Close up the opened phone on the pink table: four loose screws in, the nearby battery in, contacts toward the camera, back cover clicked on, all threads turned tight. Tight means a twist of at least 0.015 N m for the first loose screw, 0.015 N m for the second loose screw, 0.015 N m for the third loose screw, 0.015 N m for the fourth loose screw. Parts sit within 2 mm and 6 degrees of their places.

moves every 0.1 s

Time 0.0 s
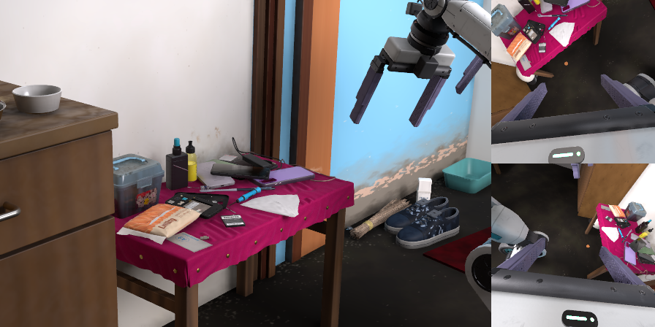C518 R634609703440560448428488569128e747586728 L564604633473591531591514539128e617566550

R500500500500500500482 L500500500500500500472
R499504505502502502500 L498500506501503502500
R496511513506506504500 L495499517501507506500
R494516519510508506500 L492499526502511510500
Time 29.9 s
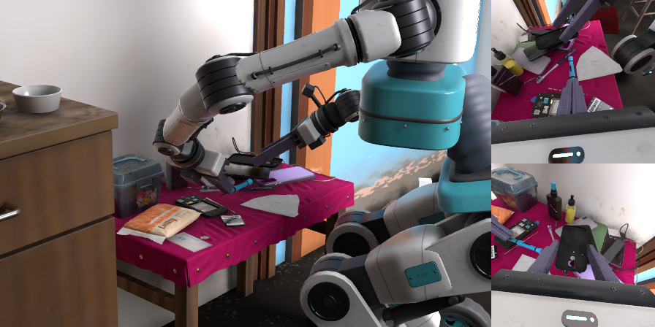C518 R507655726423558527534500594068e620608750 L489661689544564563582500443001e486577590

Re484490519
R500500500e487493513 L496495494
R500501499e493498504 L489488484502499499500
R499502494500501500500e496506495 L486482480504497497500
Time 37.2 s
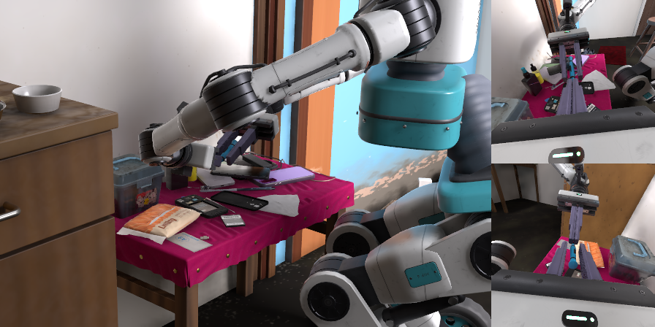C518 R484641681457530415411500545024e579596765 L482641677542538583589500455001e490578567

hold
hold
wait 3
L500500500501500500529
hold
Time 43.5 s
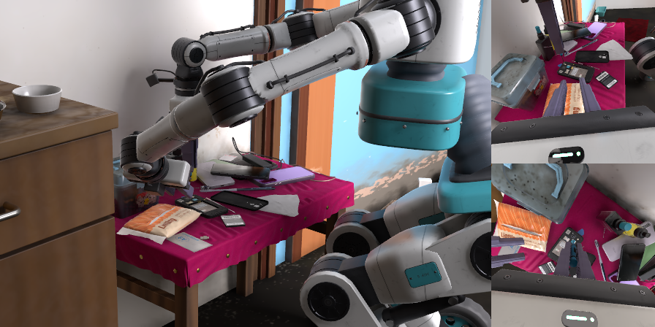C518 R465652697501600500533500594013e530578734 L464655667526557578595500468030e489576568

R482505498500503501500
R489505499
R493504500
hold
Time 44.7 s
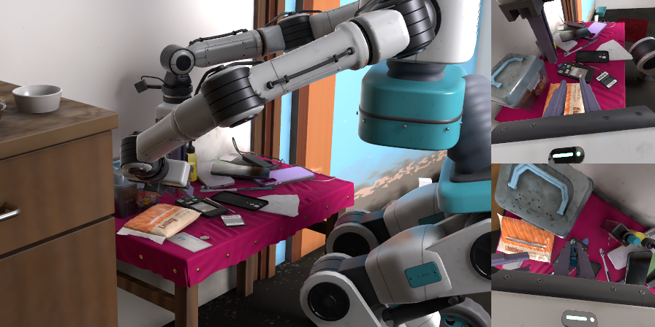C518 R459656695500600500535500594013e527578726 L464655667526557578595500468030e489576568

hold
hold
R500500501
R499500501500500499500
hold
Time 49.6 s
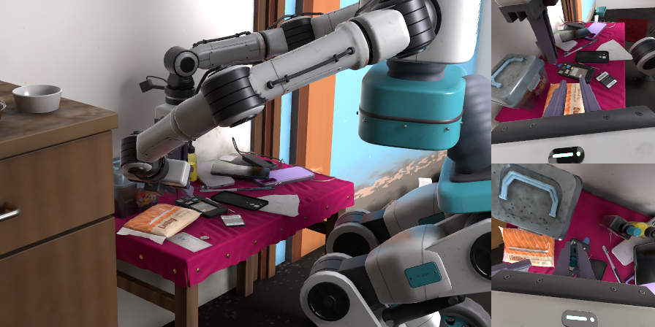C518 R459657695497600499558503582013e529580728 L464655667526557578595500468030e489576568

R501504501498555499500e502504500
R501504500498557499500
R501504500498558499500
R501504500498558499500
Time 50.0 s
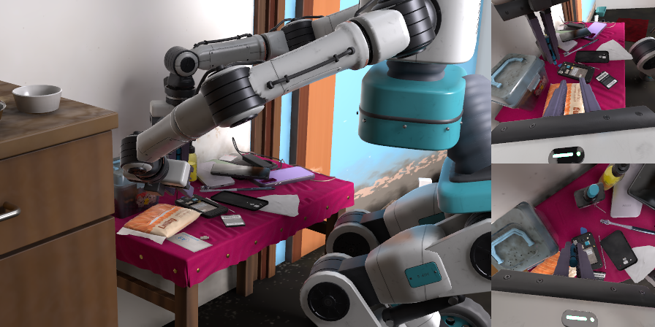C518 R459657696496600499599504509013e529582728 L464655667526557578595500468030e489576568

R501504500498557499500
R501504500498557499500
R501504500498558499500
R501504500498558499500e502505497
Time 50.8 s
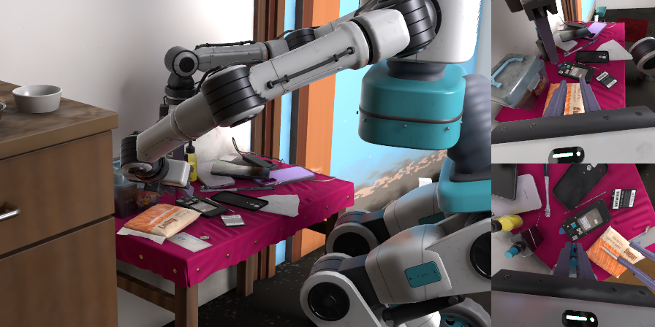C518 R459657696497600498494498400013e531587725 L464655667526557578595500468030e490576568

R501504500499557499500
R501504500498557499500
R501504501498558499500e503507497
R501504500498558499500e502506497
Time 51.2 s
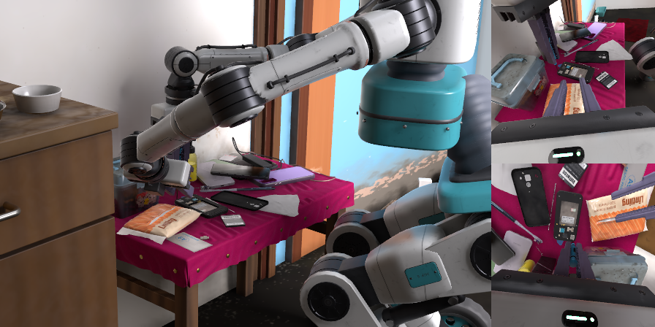C518 R459657695497600499420497440013e532590722 L464655667526557578595500468030e489576568

R501504500498558499500
R501503500498558499500
R501503500498557499500
R501503500499549499500
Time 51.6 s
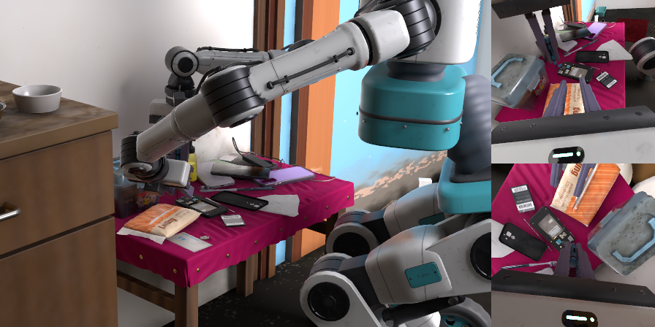C518 R459657695497600498402497521013e533593719 L464655667526557578595500468030e489576568

R501499500500509500500
R501495500501465500500
R501494500502445500500e497490511
R501497500502442501500
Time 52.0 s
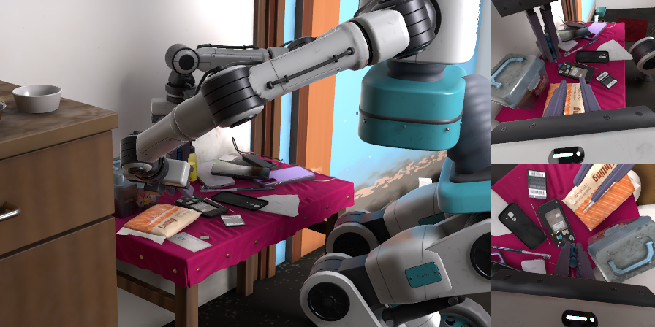C518 R460655695497600499404497471013e533592721 L464655667526557578595500468030e489576568

R500500501501442501500
R500500500501441500500
R500500500502441500500
R499500500502441501500
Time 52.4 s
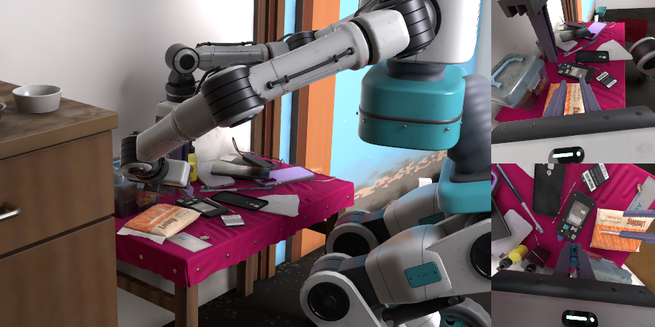C518 R460655695497600499463498407013e532589724 L464655667526557578595500468030e489576568

R500500501502441501500
R500499501502441501500e497490508
R500500500502441501500
R500500500502442500500
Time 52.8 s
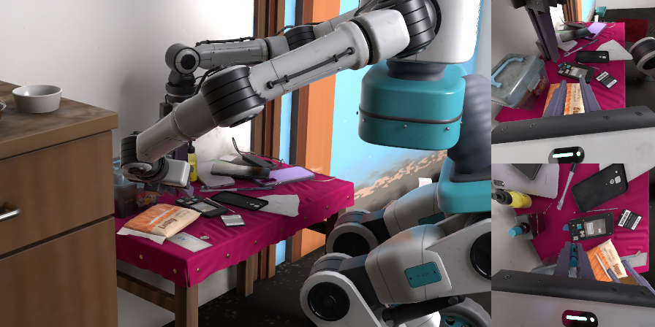C518 R460655696497600499549501413013e531585727 L464655667526557578595500468030e489576568

R500500500502442500500
R499499500502441501500
R499500500502441501500
R500500499502441501500
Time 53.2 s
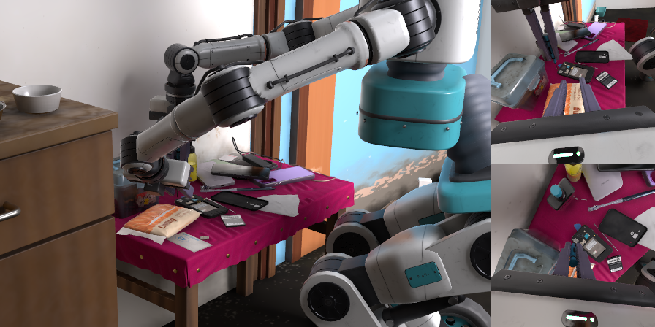C518 R459655696497600499599503484013e530583728 L464655667526557578595500468030e489576568

R500500499501441501500
R500500500501441501500e497492504
R500500500502441501500
R500500500502441501500
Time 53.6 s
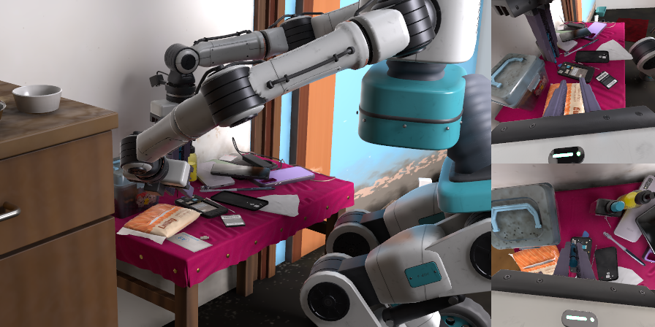C518 R460655695497600499574503568013e529580729 L464655667526557578595500468030e490576568

R500500500502441501500
R500500500502446500500
R500500500501466500500
R500499499500488500500
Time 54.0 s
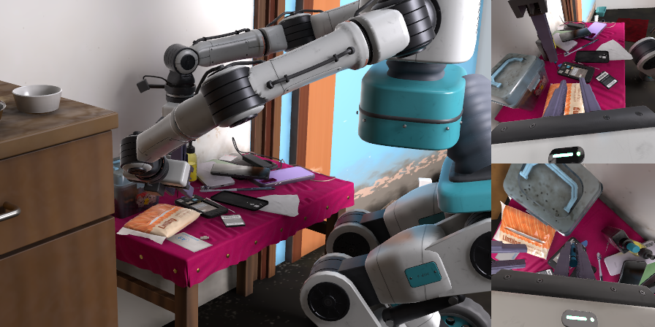C518 R460656695497600499519502598013e528578729 L464655667526557578595500468030e490576568

hold
R500500500
hold
R499503500
R499505500
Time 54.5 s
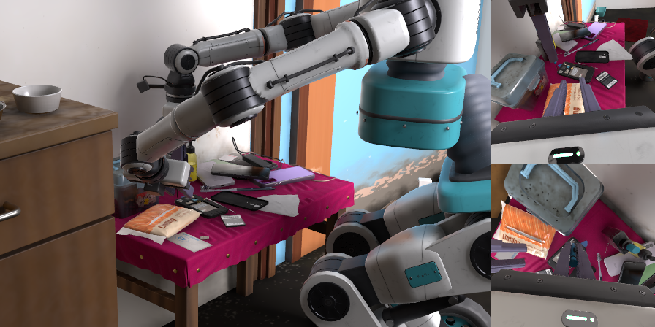C518 R459656695497600499519502598013e528578729 L464655667526557578595500468030e490576568

R500506500
R500505500500504500500
R500503500499525500500
R500504501498547500500e501504501
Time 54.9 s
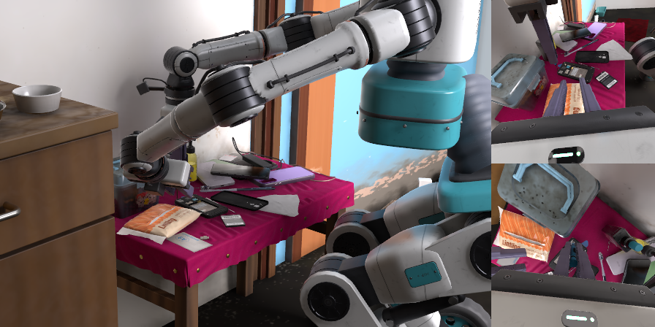C518 R459657695497600499534502594013e528579728 L464655667526557578595500468030e490576568

R500504501498557500500
R501504501498559499500
R501503500498560499500
R501503500498560499500
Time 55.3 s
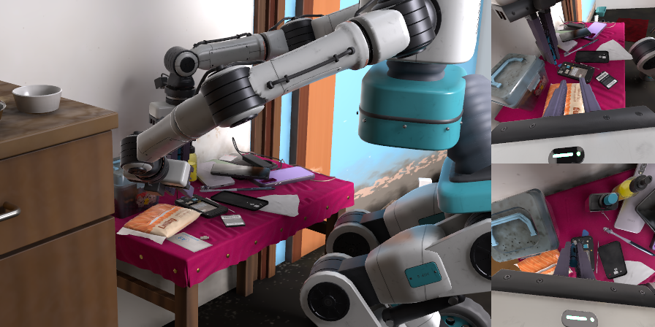C518 R459657696497600498594504534013e529582728 L464655667526557578595500468030e489576568

R501504500498560499500
R501503500498560499500e502505498
R501503500498559499500
R501503500498559499500
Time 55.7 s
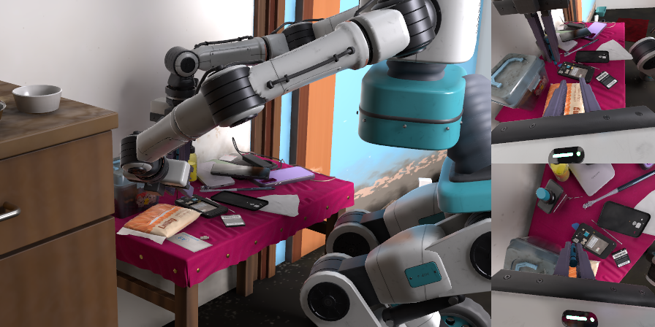C518 R459657695496600499585502448013e530584727 L464655667526557578595500468030e490576568

R501503500498560499500
R501503500498560499500
R500503500498560499500
R500503500498560499500e502506496
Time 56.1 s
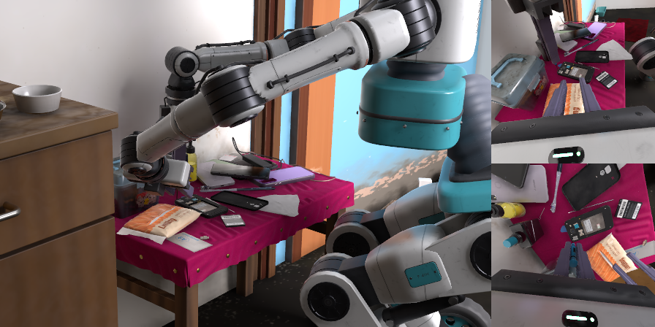C518 R459657695497600499512499401013e531587725 L464655667526557578595500468030e490576568

R501503500498560499500
R501503501498559499500
R501503501497559499500
R501503501498560499500
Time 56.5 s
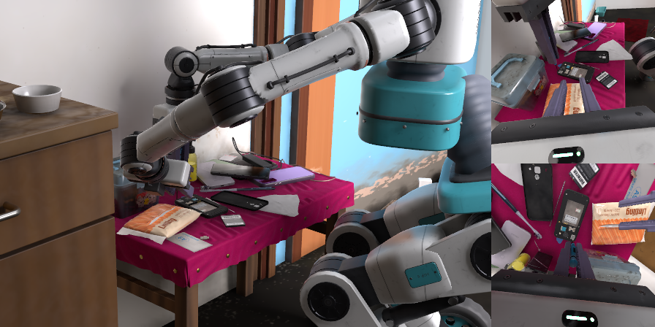C518 R459657695497600498430496429013e532590723 L464655667526557578595500468030e489576568

R501503500498560499500e502506494
R501503500498560499500
R501503501498560499500
R501502500498552499500
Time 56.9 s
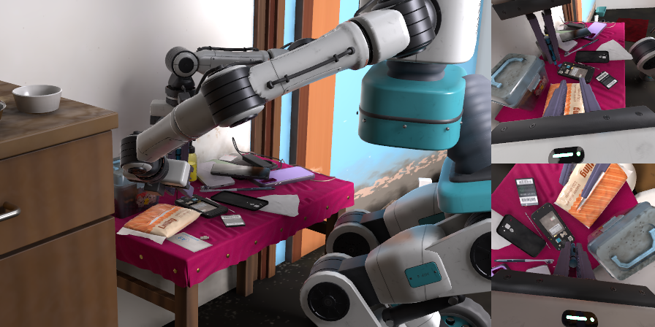C518 R459657695496600499401496511013e533593720 L464655667526557578595500468030e489576568

R501498500500510499500
R501494500501465500500
R500494501502445501500
R501498501502442501500e497492511
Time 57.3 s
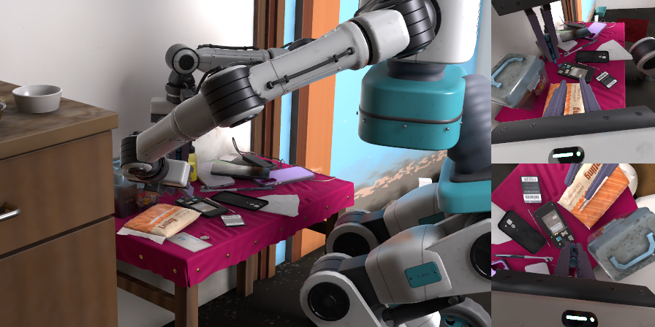C518 R460655695496600499402496482013e533592721 L464655667526557578595500468030e489576568

R500500500502442500500
R500500500501441500500
R500500500501441500500
R500500501502441501500
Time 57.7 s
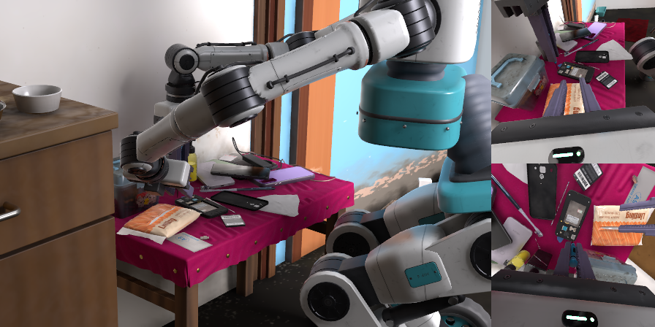C518 R460655695497600498453497412013e532589724 L464655667526557578595500468030e489576568

R500500500502441501500e497491508
R500499500502441501500
R500499501502442501500
R500500500502442501500
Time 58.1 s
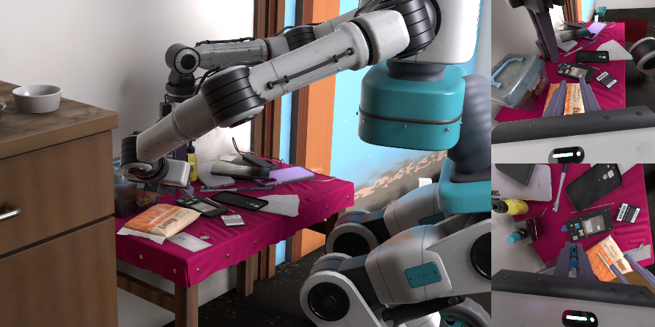C518 R460655696496600499539500408013e531585727 L464655667526557578595500468030e489576568

R500501500502441500500
R500500500502441500500
R499499500502441501500
R500500500502441501500
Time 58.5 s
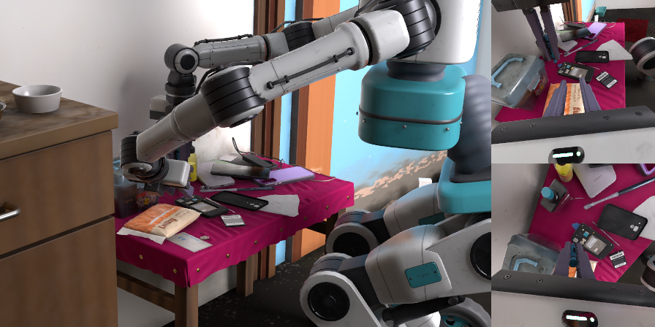C518 R460655695497600499596503473013e530583728 L464655667526557578595500468030e489576568

R500500500502441501500e497491504
R499500500501441501500
R499500500501441501500 L500500500
R500500500502441501500
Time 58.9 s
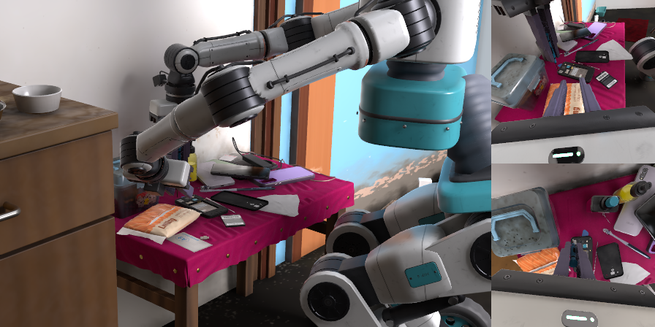C518 R459656696497600499581503559013e529580729 L464655667526557578595500468030e489576568

R500500499502441501500
R500500500502445501500
R500500500501466500500
R500499500
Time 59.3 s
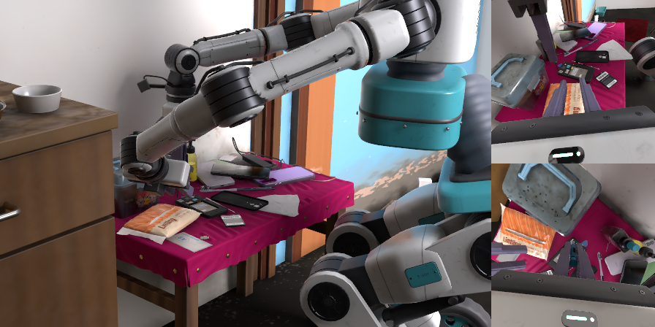C518 R459656695497600499520502598013e528578730 L464655667526557578595500468030e489576568

hold
R500500500500500500500
hold
hold
R500502500
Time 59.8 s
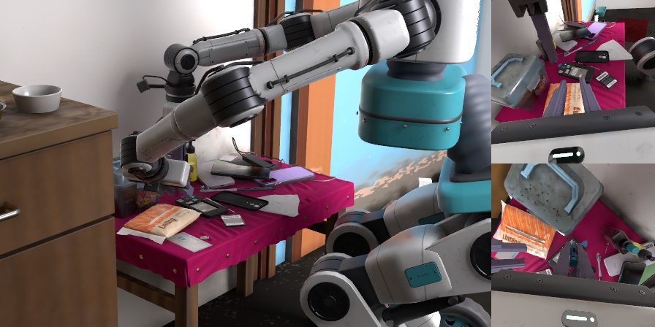C518 R459656696497600499519502598013e528578730 L464655667526557578595500468030e489576568

R499505500
R499506500
R500505500500504500500
R500503500499524500500
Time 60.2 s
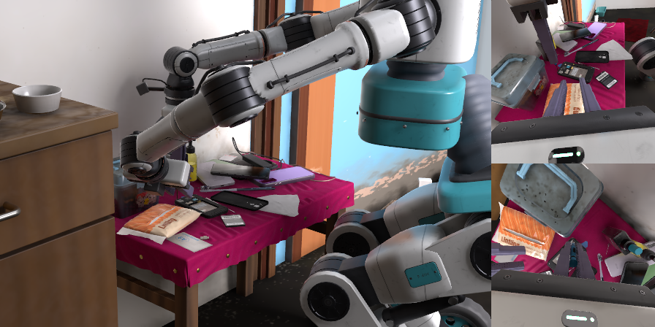C518 R459657696497600499526502597013e528579729 L464655667526557578595500468030e489576568

R500503501498547500500e501503501
R500503501498558499500
R501503500498559499500
R501503500499559499500
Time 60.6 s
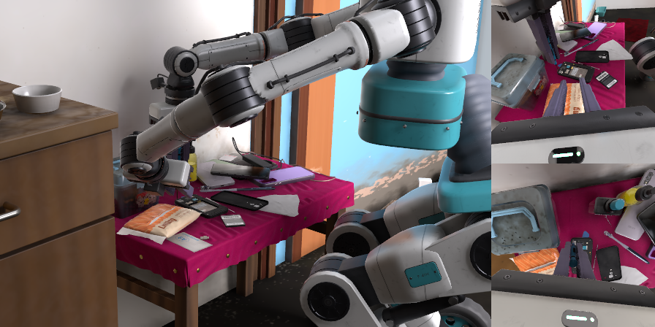C518 R459657696497600499589503545013e529580728 L464655667526557578595500468030e490576568

R501503500498560499500
R501503500498560499500
R501503500498560499500e502506499
R501503500498560499500
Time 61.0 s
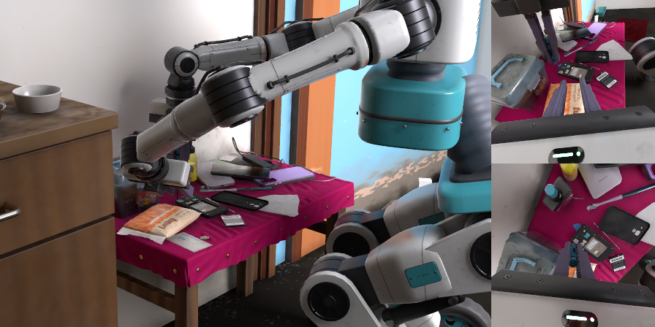C518 R459657696497600499590502458013e530583727 L464655667526557578595500468030e489576568

R501503500498560499500
R501503500498559499500
R500503500498559499500
R500503500498560499500e502506495
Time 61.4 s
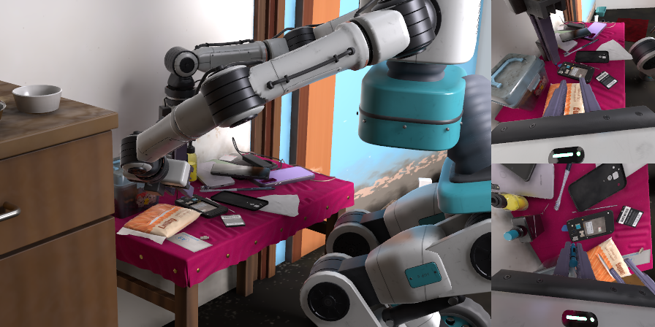C518 R459657695497600499524499403013e531586726 L464655667526557578595500468030e489576568

R500503500498560499500
R500503500498560499500
R500503501498560499500
R501503501498560500500
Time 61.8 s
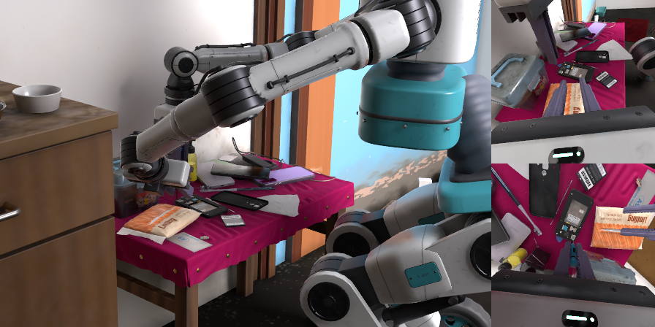C518 R459657695497600498439497421013e531589723 L463655667526557578595500468030e489576568

R501503501498560500500e503507497
R500503501498560499500
R500503501498560498500
R501503501498560499500
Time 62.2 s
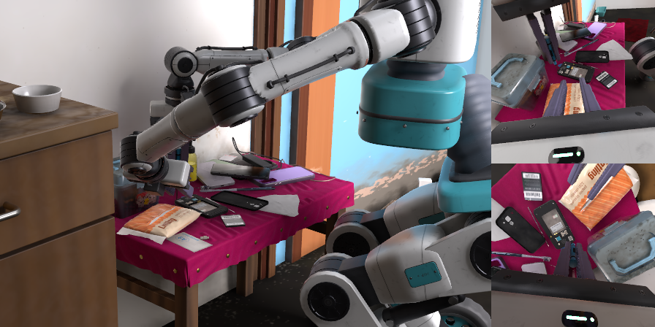C518 R459657695497600498400497499013e532591720 L464655667526557578595500468030e490576568

R501502501499551499500
R501498501500510500500
R501494500501466500500e498494509
R500494500502445501500e496491512
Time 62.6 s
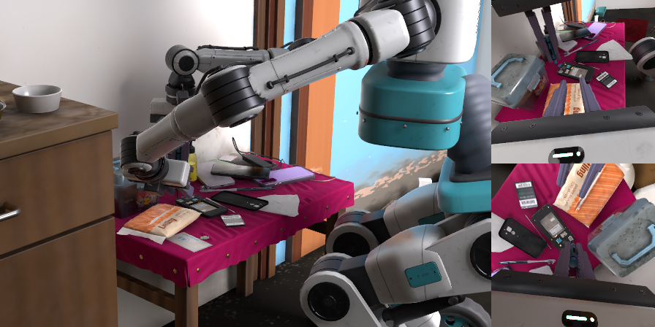C518 R459656695496600499400496493013e533592720 L464655667526557578595500468030e489576568

R500497500502442501500
R501500500502441500500
R501500501502441500500
R500500501501441500500
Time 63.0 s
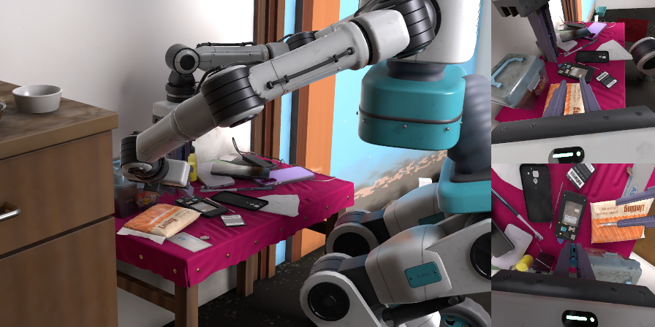C518 R460655695497600499443497418013e532589724 L464655667526557578595500468030e489576568

R500500500501441501500
R500500500502442501500
R500499500502442501500e496490506
R500500500502441501500
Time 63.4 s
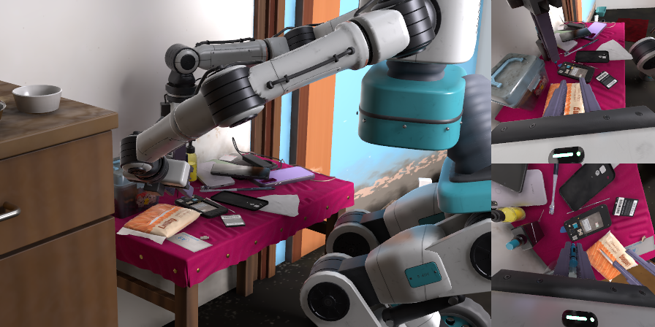C518 R460655696497600499529500404013e531586726 L463655667526557578595500468030e489576568

R499500501502441501500
R500500501502441501500
R500500501502441501500
R499500500502441501500
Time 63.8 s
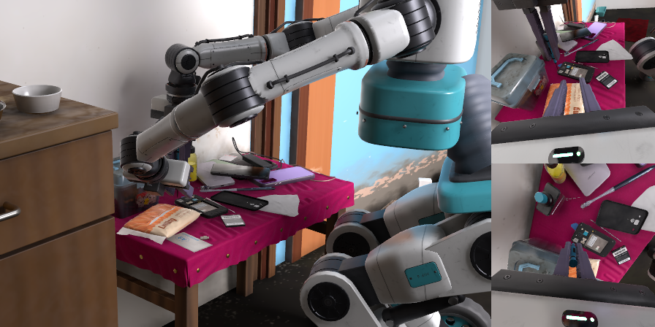C518 R460656696497600498593503463013e530583728 L464655667526557578595500468030e490576568

R499500499502441501500
R500499499502441501500e497491504
R500499500502441501500
R500500500502441501500
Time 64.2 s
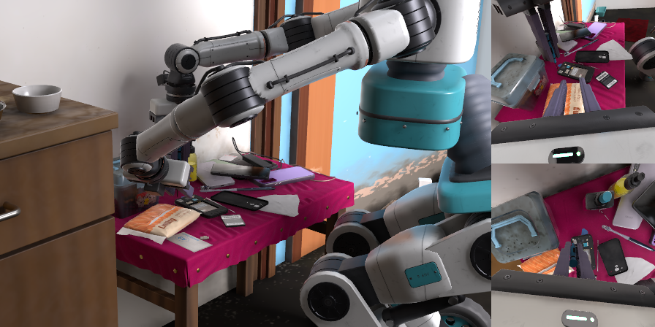C518 R460655696497600499587504550013e529580729 L464655667526557578595500468030e489576568

R500501500502442501500
R500500500502442500500
R500500500502445500500
R499499499501466501500
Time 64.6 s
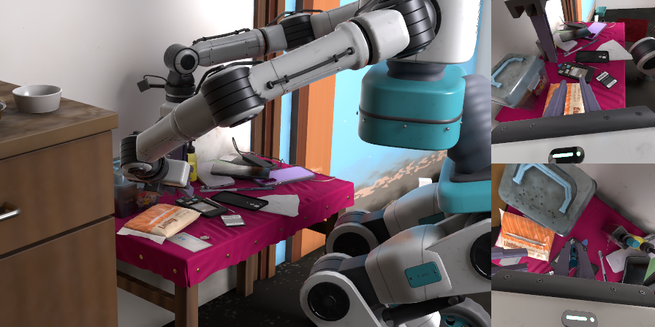C518 R459656695497600499523502597013e528578729 L464655667526557578595500468030e489576568

R500500500500488501500
R500500501
hold
hold
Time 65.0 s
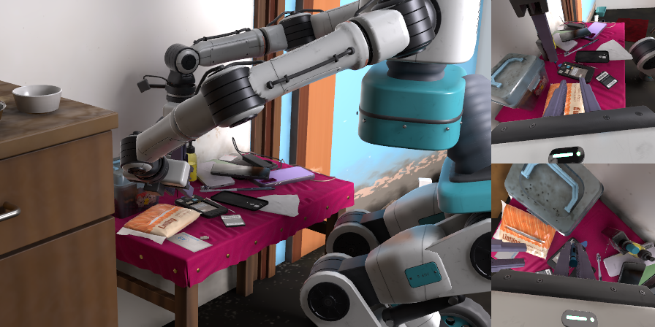C518 R459655696496600499518502598013e528578730 L464655667526557578595500468030e489576568

R500502500
R499505500500500499500
R499506500
R500505499500504500500
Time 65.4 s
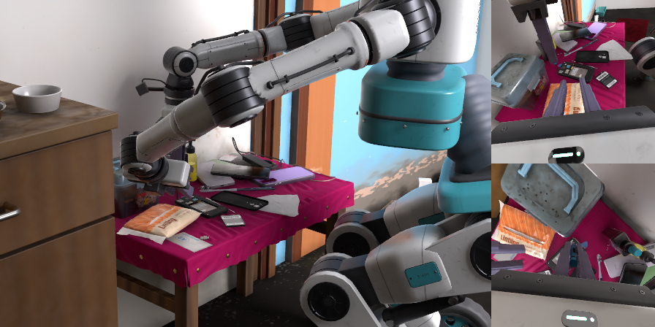C518 R459657696497600499519502598013e528579729 L464655667526557578595500468030e489576568

R500503500499525500500
R500503500498547500500e501503501
R501503500498557499500
R501503500498559499500
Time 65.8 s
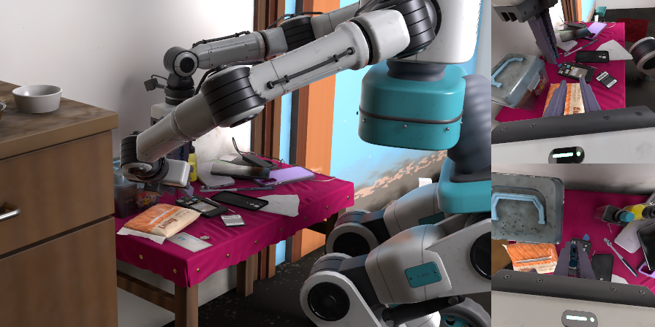C518 R459657696497600498577503563013e528579729 L464655667526557578595500468030e489576568

R501503500498560499500
R501503500498560499500
R501503500498560499500
R500503500499560499500e502505497
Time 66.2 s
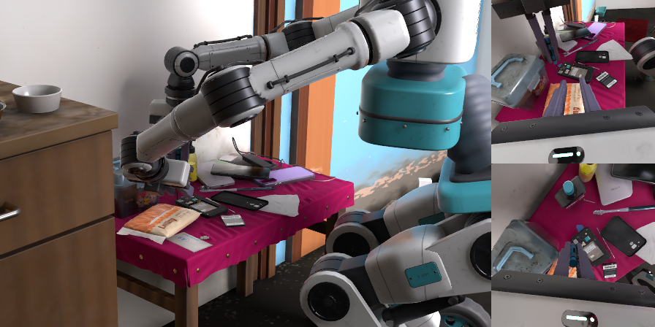C518 R459657696497600498598503479013e530583728 L464655667526557578595500468030e489576568

R500503500499560499500
R500503500498560499500
R500503500498559499500
R500503500498559499500
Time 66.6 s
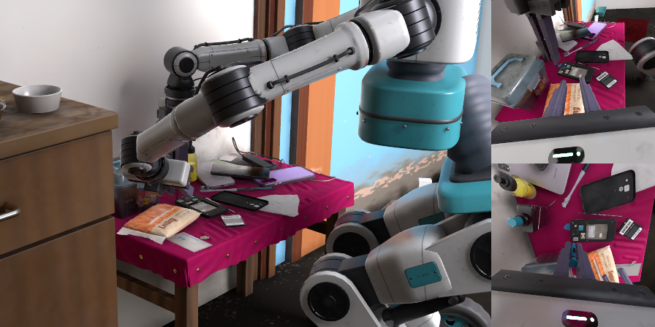C518 R459657695497600498545500411013e530585726 L464655667526557578595500468030e489576568

R500503500499560499500e503505497
R500503500499560499500
R500503501498560499500
R501503501498560500500
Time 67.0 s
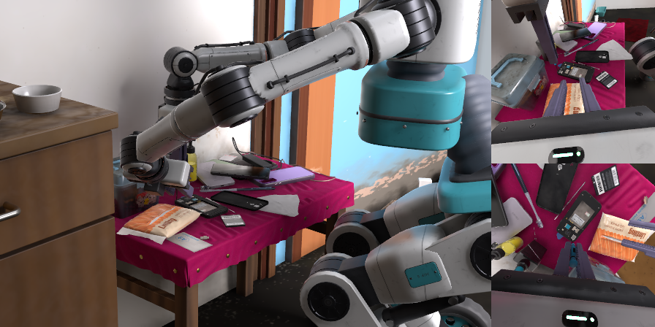C518 R459657695497600498457497410013e531587724 L464655667526557578595500468030e489576568

R501503501499560499500
R501503501499560499500
R501503501498560499500e503507495
R501503501498560499500
